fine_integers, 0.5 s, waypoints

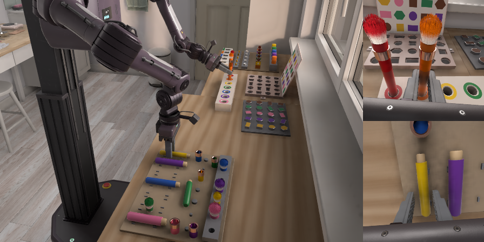R 376 -147 26, 0 0 -100, 0 -100 0, 30. L 516 523 78, 90 -10 -42, -11 -99 0, 14. Base. Camera 626 -1067 692, -19 85 -50, 98 22 0
37567,-14748,2647,31409,-30,-3,2995,51555,52319,7791,25906,-1400,16622,1369,0,0,0

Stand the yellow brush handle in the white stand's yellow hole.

37618,-14880,2564,31396,-50,122,0,51543,52339,7623,25979,-1459,16652,2869,23,-5,1
